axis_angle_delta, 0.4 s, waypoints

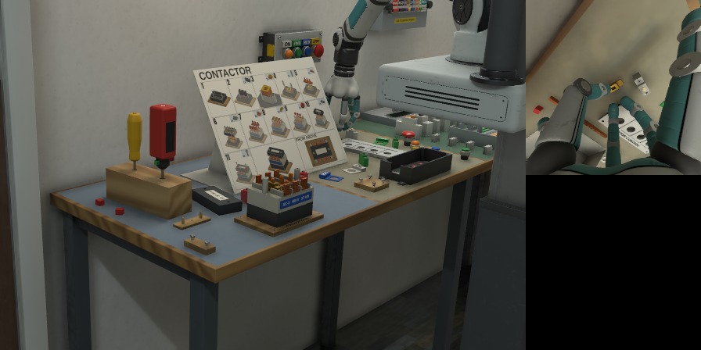R 661 -346 47, 4 2 -100, -100 6 -4, 24, tips 0 -20 146, 113 -37 129, 12 16 146, -11 16 147, -112 -36 130. Base. Camera -592 1346 548, 64 -70 -30, -73 -68 4

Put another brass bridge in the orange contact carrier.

position: -0.1 0.2 -3.2; rotation: 0.06 0.12 -0.99 0.8; gripper: 2.4; thumb: 0.0 0.0 0.0; index: 0.1 0.0 0.0; middle: 0.0 0.1 0.0; ring: 0.0 0.0 0.0; little: -0.3 -0.1 -0.3
base: 0.0 0.0 0.0
